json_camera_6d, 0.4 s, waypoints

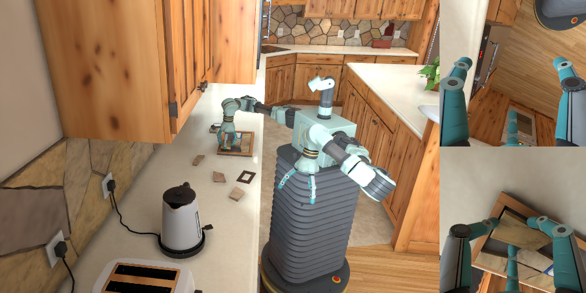R 37 -12 1951, -7 91 41, 13 -40 91, 57, tips 0 -36 146, 31 18 146, -33 19 146. L 329 178 1337, -15 93 33, 66 -15 74, 142, tips 0 82 147, 71 -41 147, -71 -41 147. Base. Camera 891, 1 -90 -44
{"right": {"position": [0.037, -0.012, 1.951], "rotation": [-0.989, -0.121, 0.089, 0.131, -0.403, 0.906], "gripper": 0.057, "thumb": [0.000, -0.036, 0.146], "index": [0.031, 0.018, 0.146], "middle": [-0.033, 0.019, 0.146]}, "left": {"position": [0.329, 0.178, 1.337], "rotation": [-0.737, -0.325, 0.592, 0.659, -0.153, 0.736], "gripper": 0.142, "thumb": [0.000, 0.082, 0.147], "index": [0.071, -0.041, 0.147], "middle": [-0.071, -0.041, 0.147]}, "base": [0.000, 0.000, 0.000]}

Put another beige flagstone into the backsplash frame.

{"right": {"position": [0.038, -0.003, 1.955], "rotation": [-0.988, -0.134, 0.078, 0.125, -0.393, 0.911], "gripper": 0.043, "thumb": [0.000, -0.028, 0.144], "index": [0.020, 0.013, 0.143], "middle": [-0.021, 0.013, 0.143]}, "left": {"position": [0.329, 0.178, 1.337], "rotation": [-0.737, -0.324, 0.592, 0.659, -0.153, 0.737], "gripper": 0.142, "thumb": [0.000, 0.082, 0.147], "index": [0.071, -0.041, 0.147], "middle": [-0.071, -0.041, 0.147]}, "base": [0.000, 0.000, 0.000]}
